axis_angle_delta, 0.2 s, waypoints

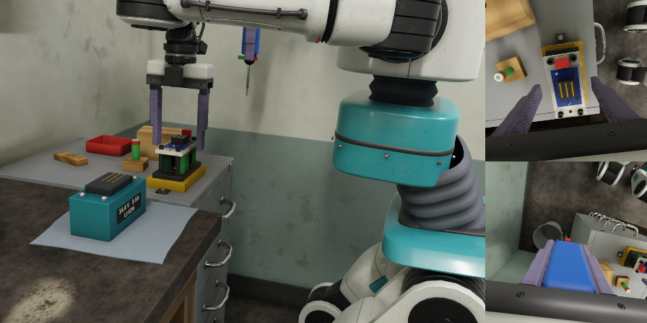R 448 -272 258, 0 0 -100, -25 97 0, 42. L 467 56 87, 0 0 -100, -99 -17 0, 86. Base. Camera -1 836 329, 36 -89 -29, -92 -40 7

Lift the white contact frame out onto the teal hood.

right position: 0.0 0.0 0.1; gripper: 3.2
left position: 0.0 0.0 -1.2; rotation: -0.80 -0.58 -0.18 0.3
base: 0.0 0.0 0.0
